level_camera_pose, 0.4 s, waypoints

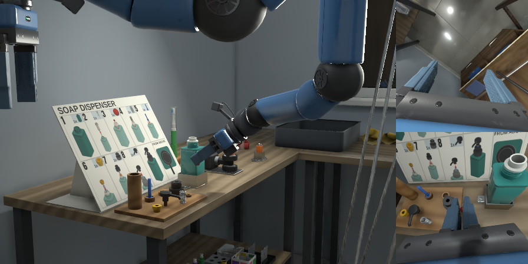R -3 281 1309, -76 60 23, 30 1 95, 11. L -259 53 668, 0 100 0, 2 0 -100, 94. Base. Camera 386, 0 15 99, 100 0 0
R499570577424560523530501595011 L435513417500600500502500400094 B500500500

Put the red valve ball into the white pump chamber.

R508551596432560542553501585009
